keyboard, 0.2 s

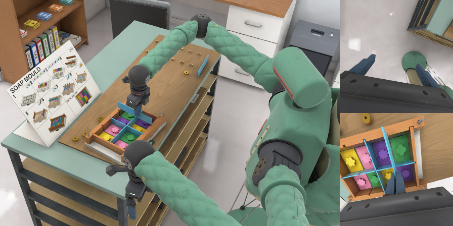R -85 1181 1261, -4 100 2, 52 0 85, 2. L -43 1026 700, 0 100 0, 32 0 95, 110. Base. Camera 1289, 3 68 73, 100 -5 0

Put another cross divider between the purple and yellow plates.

R> f3 s1 x2
